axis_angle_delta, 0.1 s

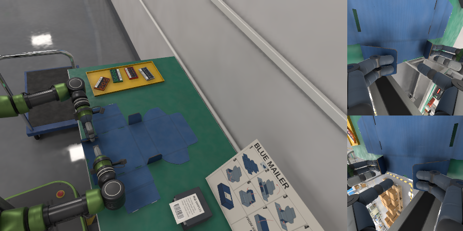R 394 -53 65, -1 64 -77, 1 -77 -64, 44, tips 0 -32 130, 12 29 131, -12 29 132. L 394 59 66, 0 -63 -77, 0 -77 63, 45, tips 0 32 130, 12 -30 131, -12 -30 131. Base. Camera 353 -502 913, 40 50 -76, 88 -45 16

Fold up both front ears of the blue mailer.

right position: -0.1 2.2 -3.0; rotation: 0.65 -0.43 -0.63 0.5; gripper: 4.6; thumb: 0.0 -0.1 0.0; index: 0.0 0.1 0.0; middle: 0.0 0.3 0.0
left position: 0.0 -2.3 -3.2; rotation: -0.83 -0.44 0.35 0.4; gripper: 4.6; thumb: 0.0 0.0 0.0; index: 0.0 -0.2 0.0; middle: 0.0 -0.2 -0.1
base: 0.0 0.0 0.0
